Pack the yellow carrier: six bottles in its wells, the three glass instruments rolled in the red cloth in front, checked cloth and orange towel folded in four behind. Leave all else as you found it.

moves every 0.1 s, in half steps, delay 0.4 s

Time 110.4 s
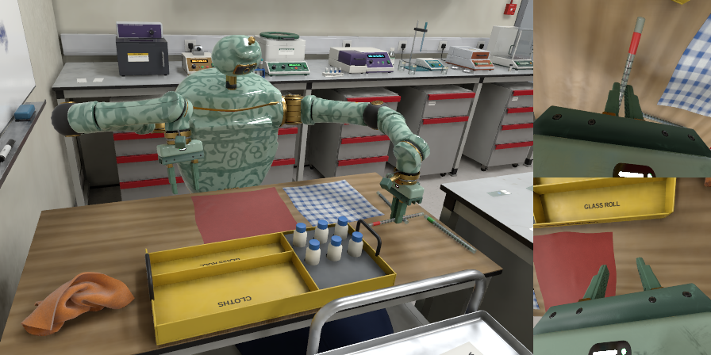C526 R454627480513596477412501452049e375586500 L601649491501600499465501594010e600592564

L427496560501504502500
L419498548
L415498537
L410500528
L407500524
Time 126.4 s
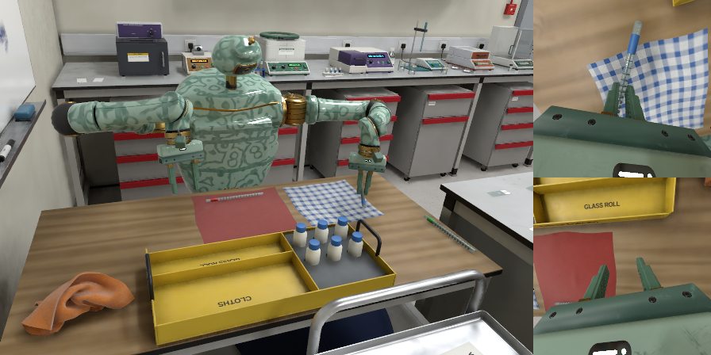C526 R454627480513596477412500452049e375586500 L584649526497598483402501521012e611602604

L407500501500532500500
L406502504500528500500
L406502506501526502500
L407502510501524502500
L407502510501524502500
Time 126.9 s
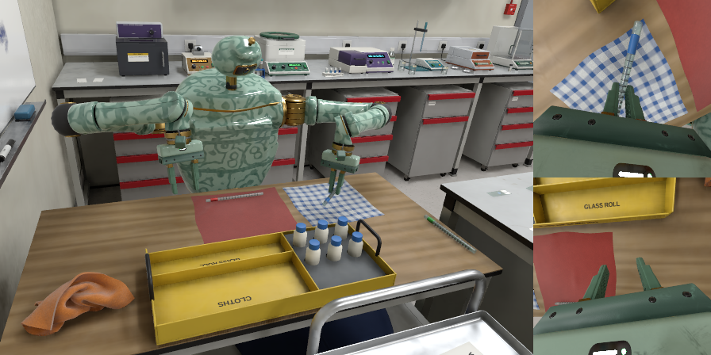C526 R454627480513596477412500452049e375586500 L561648525491598484414500551012e610601591

L407504510499526502500
L406504510498526501500
L406504510500524500500
L406504510501524502500
L407504510501526502500
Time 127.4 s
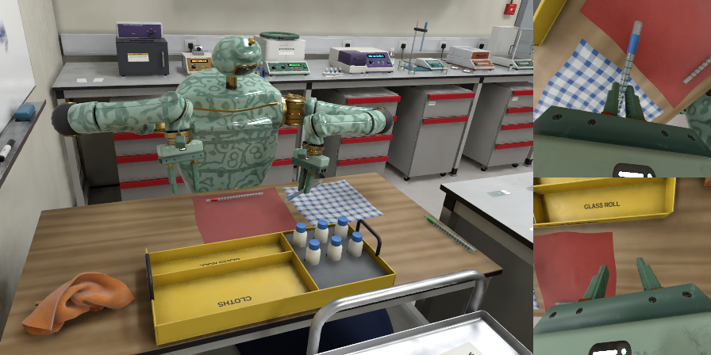C526 R454627480513596477412500452049e375586500 L536649527488598487428500570012e605601571

L407502510501526502500
L407502510500524500500
L409504509498524501500
L420502509499522502500
L436502507501518502500
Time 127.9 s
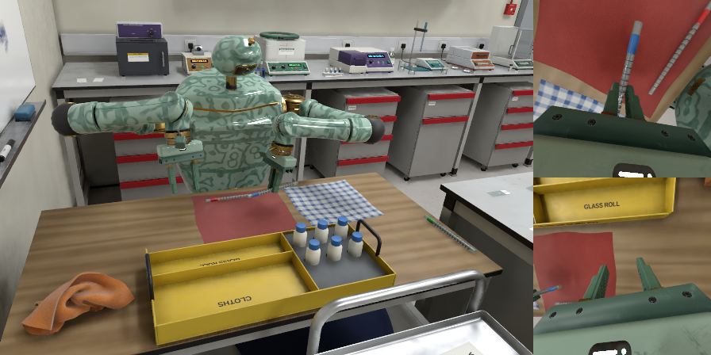C526 R454627480513596477412500452049e375586500 L511650529485598490447500585012e591602549

L454502506501512502500
L468500504500508500500
L484498502
L494498502499502502500
hold
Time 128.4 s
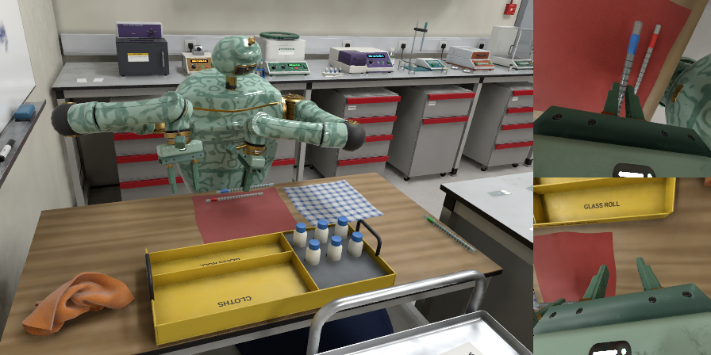C526 R454627480513596477412500452049e375586500 L490651531484598494465500594012e571602533

hold
L501518502
L501536502501500498500
L501542504
L499538504
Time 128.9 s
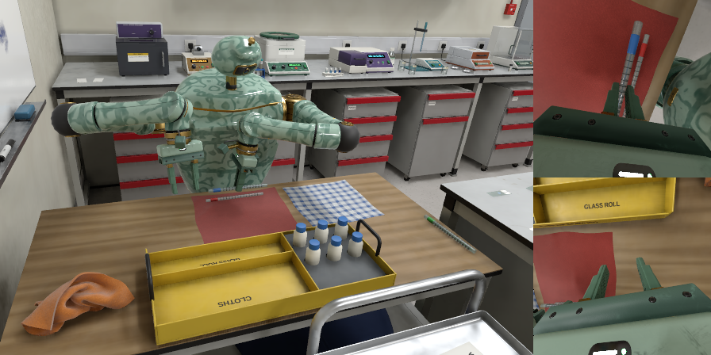C526 R454627480513596477412500452049e375586500 L485651532483598494469500595012e568602531

L501524504
L501508502
hold
hold
L500500500
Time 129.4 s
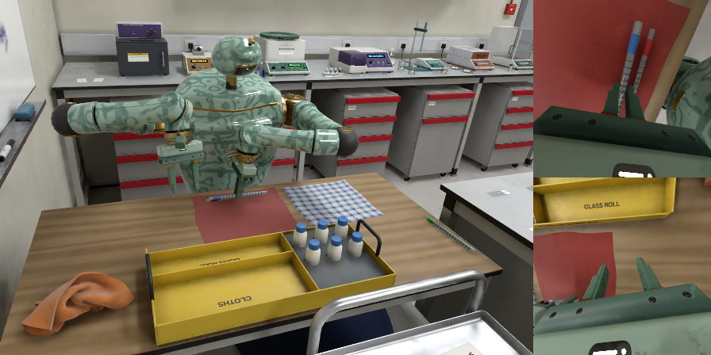C526 R454627480513596477412500452049e375586500 L485659532483598495469500595012e567607531

L500504500
L500506500
L500506500
L501504502
L499504502
L498506501
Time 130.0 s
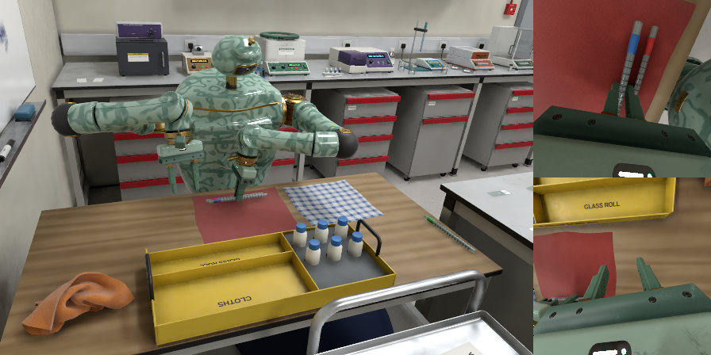C526 R454627480513596477412500452049e375586500 L485661532483598495469500595012e567608531

L500506500
L501506502
L501506502
L501498502
hold
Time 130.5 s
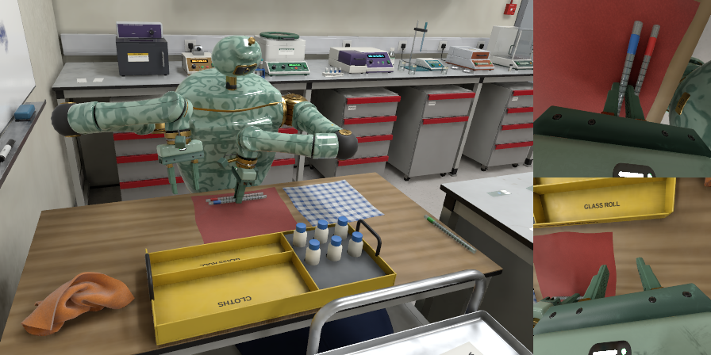C526 R454627480513596477412500452049e375586500 L485663532483598495469500595012e567609531

hold
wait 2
L500500500
L500500500499500498505
hold
hold
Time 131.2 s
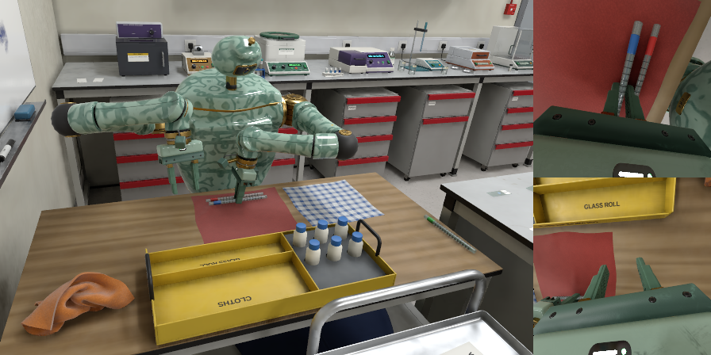C526 R454627480513596477412500452049e375586500 L485663532483598495469500595012e567609531

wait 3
L499476502501500502500
L502452501501498502500
L520436497501494502500
L542436493499488502503
L565454489499482502500
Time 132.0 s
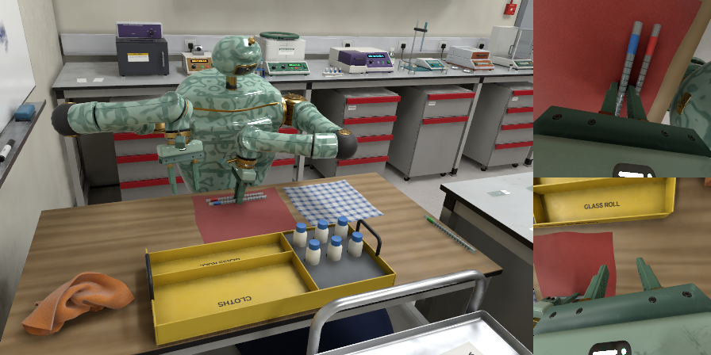C526 R454627480513596477412500452049e375586500 L485663532484599494469500595017e567608531

L583474487498478501500
L591486484498476501500
L592488486499474502500
L592488486499474502500
L592486486498474501504
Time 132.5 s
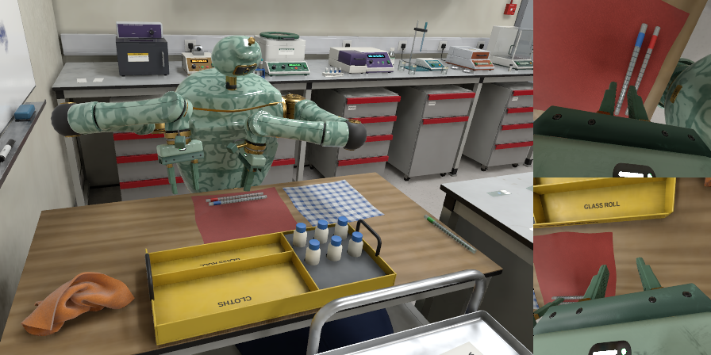C526 R454627480513596477412501452049e375586500 L493649531483598492461500592020e576601536

L591486484498474501500
L591486484498474501500
L593486486498474501500
L593486486498474501503
L592486486498476501500
